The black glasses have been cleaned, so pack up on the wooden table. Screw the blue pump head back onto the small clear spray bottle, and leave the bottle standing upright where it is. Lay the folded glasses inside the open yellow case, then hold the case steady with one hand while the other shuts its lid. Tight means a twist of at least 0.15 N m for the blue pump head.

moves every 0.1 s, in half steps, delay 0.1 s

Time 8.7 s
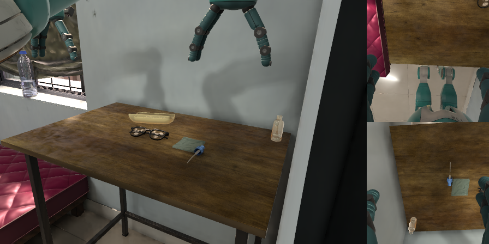C519 R526507379500600499411501546126t500425646i512574647m488574647e455465397 L413512435501600501589500454126t500575645i512426647m488426647e341466451

hold
R500506500e503516505 L500506500e503516505
R500522500498500501500e510544513 L500520500e508546514
R501538502e515568517 L501538502498500501500e514572519
R502548503e516580518 L501548502e514582519
R500546500e514572515 L500546500e512574516
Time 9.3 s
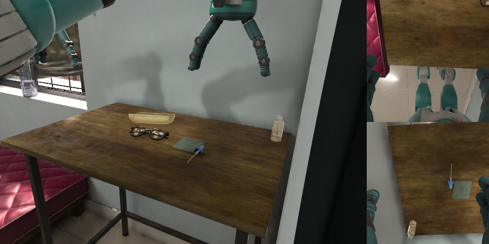C519 R526516379500600498411501546126t500425646i512574647m488574647e457478400 L413521435500600500589500454126t500575645i512426647m488426647e343480455

R499534498e511554510 L500534500e509556511
R500530500e509546506 L500530500e510548508
R500538500e510556508 L500538500e511558510
R500540500e512562509 L500540500e514564510
R500540500e512562509 L500540500e512562509
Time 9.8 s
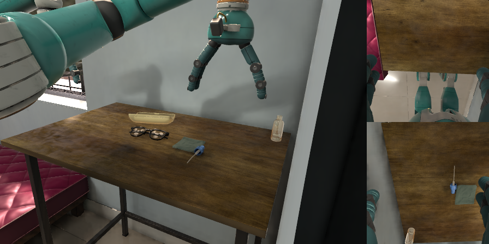C519 R526525379500600498411501546126t500425646i512574647m488574647e460494403 L413530435500600500589500454126t500575645i512426647m488426647e346496458

R500538500e512560509 L500540500e512560509
R499534498e514558508 L499534498e512560509
R501520497502500499500e515544505 L500520500502500499500e513546506
Re510522501 L500506500e509524504
Le507508500
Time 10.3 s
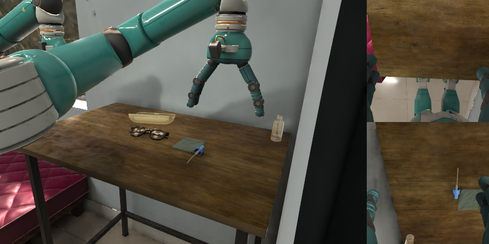C519 R526532379500600499411501546126t500425646i512574647m488574647e463507404 L413537435501600501589500454126t500575645i512426647m488426647e349509460

hold
hold
R523516533499520487500t500502500i500498500m500498500e479498504
R545532566500538474500t500511500i500489500m500489500e456500508
R552538581503544467500t500512500i500488500m500488500e453502508
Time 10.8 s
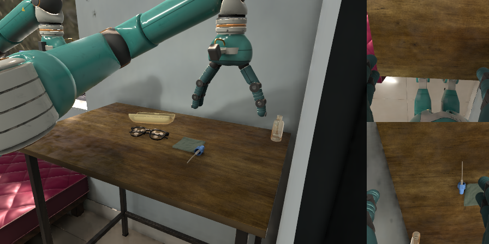C519 R531535385510600499419509558125t500428646i512570647m488570647e459506405 L413537435501600501589500454126t500575645i512426647m488426647e349510460

R555538581505546466500t500511500i500489500m500489500e463526509
R555536581507546465500t500508499i500490499m500490499e475548509
R556540579508544464500t500506500i500489500m500489500
R556538579513542464500t500505500i500489500m500489500 L500500500
R557538580517542463500t500506500i500488500m500488500
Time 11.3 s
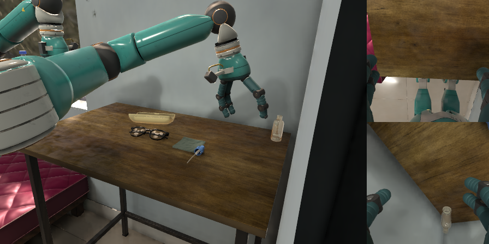C519 R547545407539592495455524586093t500442646i512552647m488552647e454518407 L413537435501600501589500454126t500575645i512426647m488426647e349510460

R556538579520540464500t500507500i500489500m500489500
R554540580520538464500t500508500i500489500m500489500
R554540580523538465500t500508500i500495500m500495500
R556540579526536463500t500509500i500495500m500495500
R557538577528532462500t500509500
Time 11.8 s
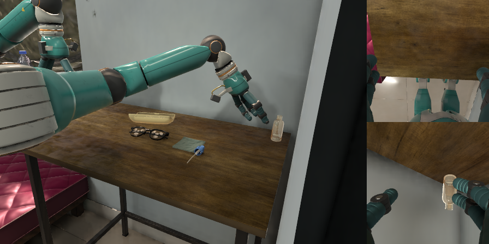C519 R562555428565575492496514599070t500453646i512540647m488540647e458532406 L413537435501600501589500454126t500575645i512426647m488426647e349510460

R554538572527530464500t500500499
R533524546520518478500t500512498i500488498m500488498
R512510516t500502500i500498500m500498500
Rt500514499i500491499m500491499
Rt500499501i500506501m500506501
